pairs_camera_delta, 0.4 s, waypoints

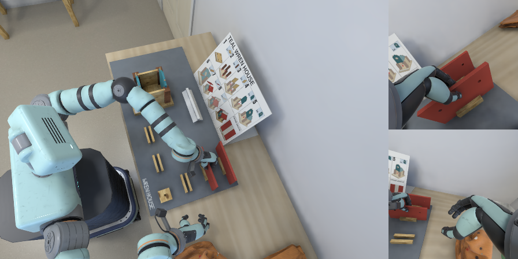R -3 277 731, -4 -8 100, 99 12 5, 30, tips 12 18 104, 20 60 105, 6 61 105. L 60 155 966, 1 59 81, -94 28 -20, 4, tips 13 -31 104, 17 -47 106, 3 -47 105. Base. Camera 1044, 9 -38 -92

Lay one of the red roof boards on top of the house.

R: position x=+0 y=+0 z=+0 grip=+1 thumb thumb_x=+0 thumb_y=+0 thumb_z=+0 index index_x=+0 index_y=+0 index_z=+0 middle middle_x=+0 middle_y=+0 middle_z=+0 | L: position x=-6 y=-24 z=-25 rotation rx=-0.1 ry=-0.5 rz=+0.0 grip=-4 thumb thumb_x=+2 thumb_y=-18 thumb_z=-7 index index_x=-1 index_y=+12 index_z=-5 middle middle_x=+1 middle_y=+5 middle_z=-3 | base forward=+0 left=-1 turn_left=+0.0
